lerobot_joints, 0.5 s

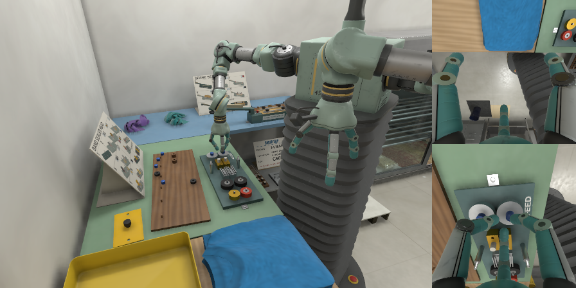R joints 65 101 -118 128 -140 56 91, 164 -477 70, 0 0 -100, -42 91 0, 22, tips 0 -19 146, 18 10 146, -15 9 146. L joints 99 33 -84 112 -119 120 -50, 436 122 360, 0 0 -100, 0 -100 0, 142, tips 0 82 147, 71 -41 147, -71 -41 147. Torso joints 497. Base. Camera 971 299 674, -63 -63 -46, -69 72 -4
{"right_j1.pos": 65.2, "right_j2.pos": 100.8, "right_j3.pos": -117.9, "right_j4.pos": 128.2, "right_j5.pos": -140.3, "right_j6.pos": 56.0, "right_j7.pos": 90.5, "right_grip.pos": 16, "right_thumb_x.pos": 0.0, "right_thumb_y.pos": -18.7, "right_thumb_z.pos": 145.8, "right_index_x.pos": 17.9, "right_index_y.pos": 10.4, "right_index_z.pos": 145.6, "right_middle_x.pos": -15.5, "right_middle_y.pos": 9.3, "right_middle_z.pos": 145.7, "left_j1.pos": 99.5, "left_j2.pos": 33.0, "left_j3.pos": -84.2, "left_j4.pos": 112.3, "left_j5.pos": -119.2, "left_j6.pos": 119.8, "left_j7.pos": -50.2, "left_grip.pos": 100, "left_thumb_x.pos": 0.0, "left_thumb_y.pos": 82.0, "left_thumb_z.pos": 146.6, "left_index_x.pos": 71.1, "left_index_y.pos": -41.1, "left_index_z.pos": 146.5, "left_middle_x.pos": -71.1, "left_middle_y.pos": -41.0, "left_middle_z.pos": 146.5, "t1.pos": 496.9, "forward.pos": 0.0, "left.pos": 0.0, "turn_left.pos": 0.0}

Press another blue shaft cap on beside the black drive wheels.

{"right_j1.pos": 69.3, "right_j2.pos": 85.6, "right_j3.pos": -103.9, "right_j4.pos": 108.5, "right_j5.pos": -123.0, "right_j6.pos": 68.2, "right_j7.pos": 64.5, "right_grip.pos": 26, "right_thumb_x.pos": 0.0, "right_thumb_y.pos": -26.7, "right_thumb_z.pos": 146.8, "right_index_x.pos": 24.0, "right_index_y.pos": 14.0, "right_index_z.pos": 145.7, "right_middle_x.pos": -23.2, "right_middle_y.pos": 13.8, "right_middle_z.pos": 145.8, "left_j1.pos": 99.5, "left_j2.pos": 33.0, "left_j3.pos": -84.2, "left_j4.pos": 112.4, "left_j5.pos": -119.2, "left_j6.pos": 119.7, "left_j7.pos": -50.2, "left_grip.pos": 100, "left_thumb_x.pos": 0.0, "left_thumb_y.pos": 82.0, "left_thumb_z.pos": 146.6, "left_index_x.pos": 71.1, "left_index_y.pos": -41.1, "left_index_z.pos": 146.5, "left_middle_x.pos": -71.1, "left_middle_y.pos": -41.0, "left_middle_z.pos": 146.5, "t1.pos": 496.9, "forward.pos": -0.1, "left.pos": 0.0, "turn_left.pos": 0.0}
